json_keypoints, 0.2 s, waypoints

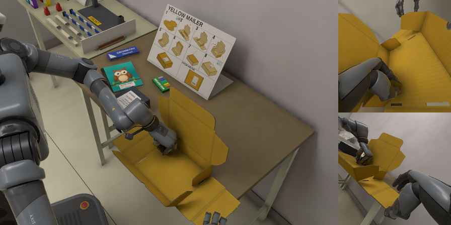R 507 -483 871, 35 48 -80, 62 53 58, 62, tips 17 8 124, 27 86 125, 6 86 125, -16 85 121. L 519 -137 842, 10 10 -99, -68 74 1, 0, tips 16 -29 123, 23 -45 123, 6 -43 122, -14 -43 56. Base. Camera 231 -826 1833, 28 64 -72, 92 -40 0
{"right": {"points": [465.5, -540.3, 967.1, 482.1, -504.3, 846.6, 532.7, -460.9, 894.5], "thumb": [16.8, 7.5, 123.6], "index": [27.2, 86.5, 125.1], "middle": [5.6, 85.8, 125.1], "ring": [-16.0, 85.0, 121.5]}, "left": {"points": [507.5, -148.9, 961.3, 512.6, -129.5, 842.5, 526.1, -144.2, 842.4], "thumb": [15.8, -28.6, 123.5], "index": [23.3, -44.8, 122.9], "middle": [5.6, -43.0, 121.9], "ring": [-13.6, -43.4, 56.1]}, "base": [0.0, 0.0, 0.000]}

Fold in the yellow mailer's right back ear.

{"right": {"points": [414.1, -567.0, 930.3, 434.8, -523.6, 808.0, 500.0, -480.4, 881.4], "thumb": [16.9, -4.9, 123.5], "index": [28.6, 97.8, 124.9], "middle": [5.6, 99.0, 125.0], "ring": [-17.0, 99.0, 121.5]}, "left": {"points": [507.0, -148.5, 952.1, 512.6, -129.6, 833.3, 526.4, -144.5, 833.3], "thumb": [17.3, -41.3, 120.4], "index": [23.3, -39.7, 120.8], "middle": [5.6, -41.9, 121.4], "ring": [-13.5, -43.0, 56.0]}}
